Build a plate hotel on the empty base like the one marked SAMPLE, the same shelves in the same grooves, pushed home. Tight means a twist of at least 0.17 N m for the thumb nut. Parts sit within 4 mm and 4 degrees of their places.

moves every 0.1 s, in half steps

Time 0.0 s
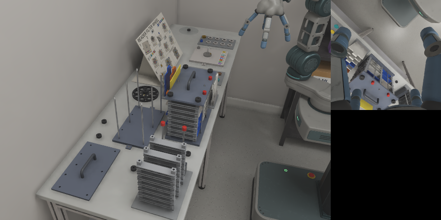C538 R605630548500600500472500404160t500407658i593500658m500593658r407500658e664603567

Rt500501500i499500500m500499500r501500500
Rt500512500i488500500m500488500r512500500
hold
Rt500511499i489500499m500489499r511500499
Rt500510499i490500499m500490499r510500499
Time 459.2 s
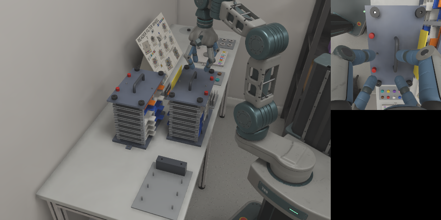C538 R541649522500600501455499589060t500461658i539500658m500539657r461500658e579598464

R544474457
R533480470
R518490486
hold
hold
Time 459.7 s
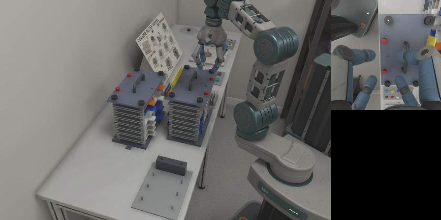C538 R546646516500600500455500589060t500461658i539500658m500539657r461500658e583598457

R500500500
hold
hold
hold
hold
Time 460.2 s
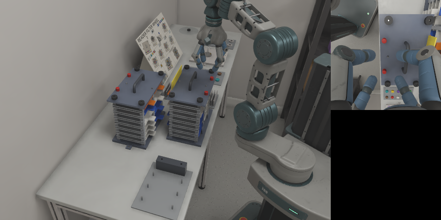C538 R546646516500600500455500589060t500461658i539500658m500539657r461500658e583598457

hold
hold
hold
hold
hold
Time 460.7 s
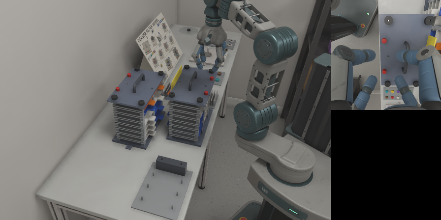C538 R546646516500600500455500589060t500461658i539500658m500539657r461500658e583598457

done
